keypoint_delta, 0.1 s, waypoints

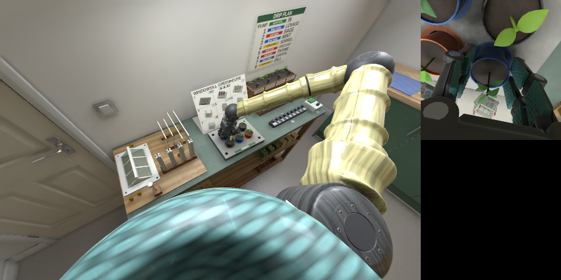R 93 743 609, -10 98 18, -88 0 -48, 51. Base. Head -25 53. Camera 1666, 0 80 60, 100 0 0

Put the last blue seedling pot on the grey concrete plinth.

R499500500510501505492501497 B500500500 E501500
